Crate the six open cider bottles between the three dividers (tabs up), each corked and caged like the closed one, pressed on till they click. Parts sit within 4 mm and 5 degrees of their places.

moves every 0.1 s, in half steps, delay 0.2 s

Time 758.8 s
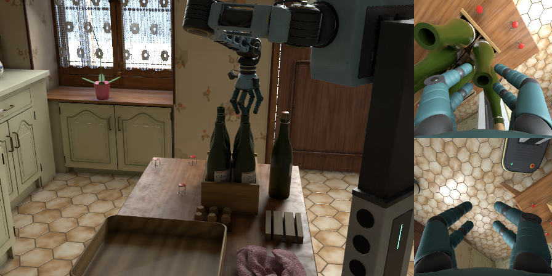C520 R661587688500600500427500431033t519475631i519525631m481525631r481475631e718538638 L540608624501600501577499564036t518526631i519474631m481474631r481526631e499527563

L461456430500524500500e480476422
L449476407499530502500
L440488391499534502500
L438498384497536500500
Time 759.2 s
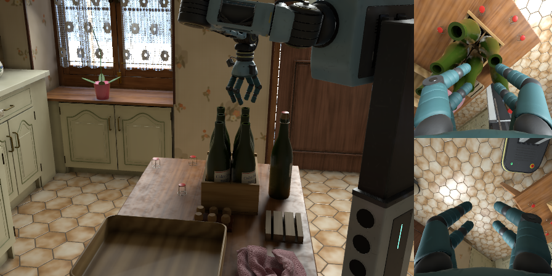C520 R661587688500600500427500431033t519475631i519525631m481525631r481475631e718538638 L535600616501600501584499554038t518527631i519473631m481473631r481527631e497523554

L436500383498536499500
L438502384497536500500
L438502384499536502500
L438504384499536502500
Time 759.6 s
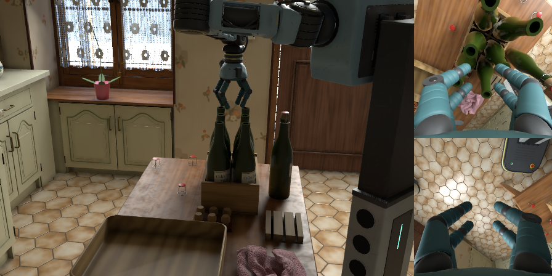C520 R660587687500600500427500431033t519475631i519525631m481525631r481475631e718538637 L524599596501600500594498535038t518527631i519473631m481473631r481527631e495524530

L438508384499536502500
L438518384497536500500
L439528385497536500500e588546391
L440542391499536502500e589538406
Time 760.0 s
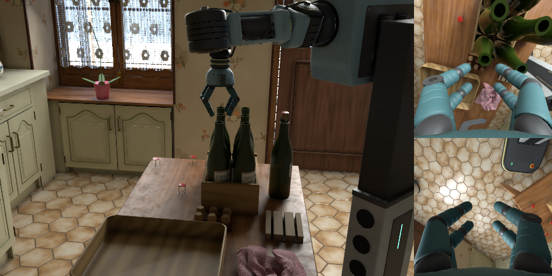C520 R660587687500600500427500431033t519475631i519525631m481525631r481475631e718538638 L512600576501600501599499513038t518527631i519473631m481473631r481527631e503532503

L446556400499536502500e580532429
L454576413498536503500
L464590430498534503500
L472606446499534502500e494472501
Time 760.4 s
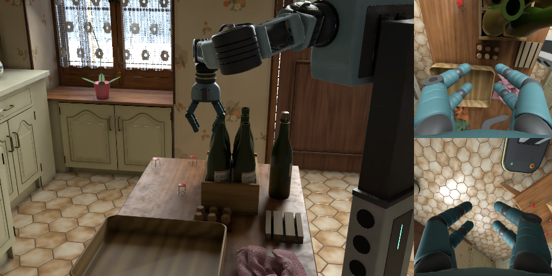C520 R660587687500600500427500431033t519475631i519525631m481525631r481475631e718538638 L502607557501600501600499491038t518527631i519473631m481473631r481527631e519539485

L477618459499536502500e464460523
L484624471499536502500e442468547
L490626480499536502500e431484562
L495628487502536501500e433504573
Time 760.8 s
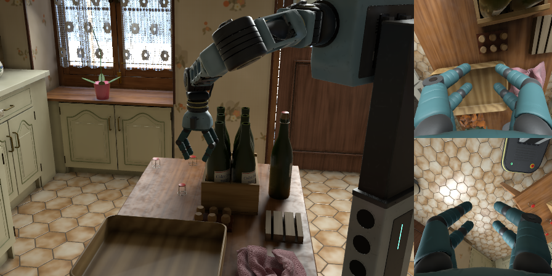C520 R660587687500600500427500431033t519475631i519525631m481525631r481475631e718538638 L497627548501600500595499469038t518527631i519473631m481473631r481527631e520536484

L497628490502536501500
L500622493502536501500
L501612496502532501500e460550577
L501590498502526501500e474550560
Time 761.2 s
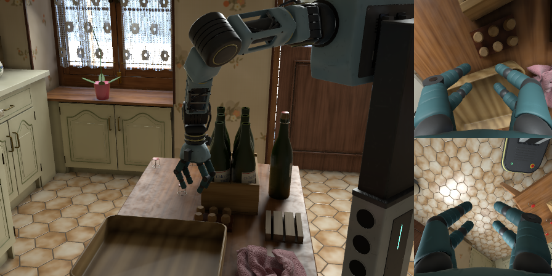C520 R660587687500600500427500431033t519475631i519525631m481525631r481475631e718538638 L496650546500600500586499449038t518527631i519473631m481473631r481527631e508535496

L504568498502520501500
L501538498
hold
L501502498
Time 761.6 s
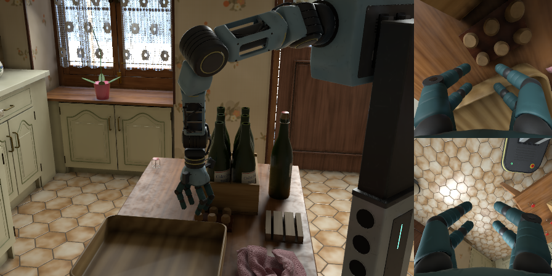C520 R660587687500600500427500431033t519475631i519525631m481525631r481475631e718538638 L496666546500600500577500436038t518527631i519473631m481473631r481527631e502543508

hold
hold
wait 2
L500516500
L500532500
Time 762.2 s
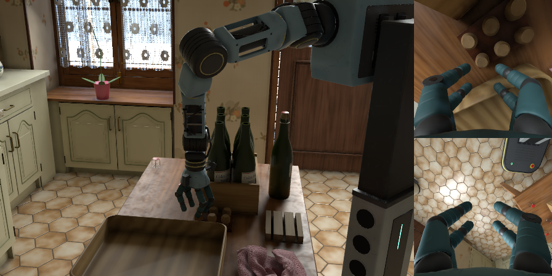C520 R660587687500600500427500431033t519475631i519525631m481525631r481475631e718538638 L496667546500600500576500436038t518527631i519473631m481473631r481527631e501545509

L502540501
L501536498
L501528498500500500500
L501520498
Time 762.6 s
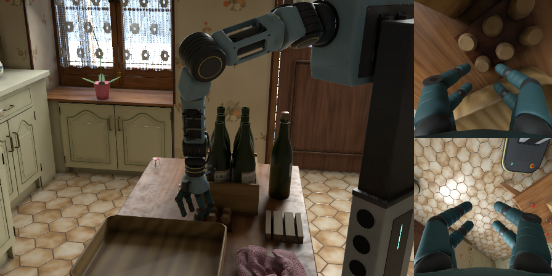C520 R660587687500600500427500431033t519475631i519525631m481525631r481475631e718538638 L496672546500600500576500436038t518527631i519473631m481473631r481527631e501548513

hold
L500504497
hold
L501500498t500494500i500506500m500505500r500495500
